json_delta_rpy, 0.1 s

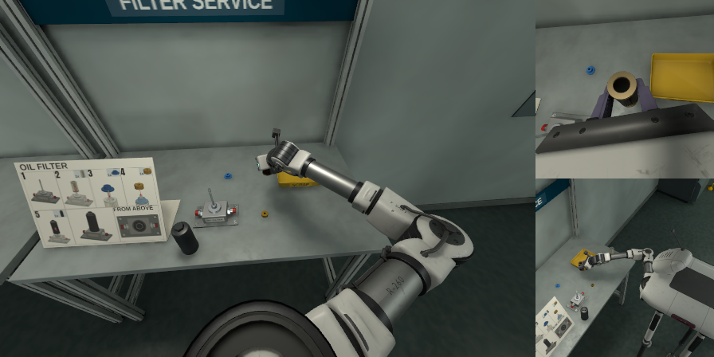R 841 -56 169, 71 18 -69, 25 -97 1, 39. Base. Head -5 44. Camera 252 -7 664, 71 -6 -70, -9 -100 0

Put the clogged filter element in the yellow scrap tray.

{"arm": {"position": {"x": 10.7, "y": -22.4, "z": -7.5}, "rotation": {"roll": 0.3, "pitch": -0.3, "yaw": -3.0}, "grip": 0.27}}
